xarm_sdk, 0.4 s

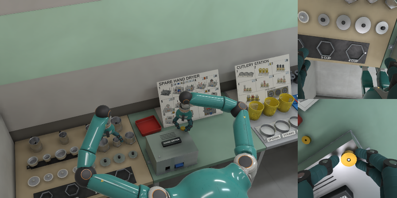R 503 -122 1001, 0 1 -100, -58 -82 -1, 27, tips 0 -23 145, 12 21 147, -12 22 146. L 484 328 1085, 0 0 -100, 0 -100 0, 126, tips 0 75 145, 12 -74 147, -12 -74 147. Base. Camera -549 521 2346, 68 -28 -68, -39 -92 -1
right.set_servo_cartesian([503.0, -122.1, 1000.5, -179.6, 0.1, -35.1])
right.set_gripper_position(183)
right.move_thumb(0.0, -22.7, 145.3)
right.move_index(11.5, 21.4, 146.9)
right.move_middle(-11.5, 21.5, 146.4)
left.set_servo_cartesian([484.3, 327.7, 1085.4, 180.0, 0.0, 0.0])
left.set_gripper_position(850)
left.move_thumb(0.0, 75.1, 145.4)
left.move_index(11.5, -74.0, 146.6)
left.move_middle(-11.5, -74.0, 146.6)
base.move(0.0, 0.0, 0.0)

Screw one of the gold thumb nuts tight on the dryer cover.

right.set_servo_cartesian([503.0, -121.9, 1000.5, -179.7, 0.1, -37.7])
right.set_gripper_position(36)
right.move_thumb(0.0, -16.3, 145.3)
right.move_index(11.5, 15.9, 146.9)
right.move_middle(-11.5, 15.6, 146.4)
left.set_servo_cartesian([484.4, 327.8, 1085.2, 180.0, 0.0, 0.0])
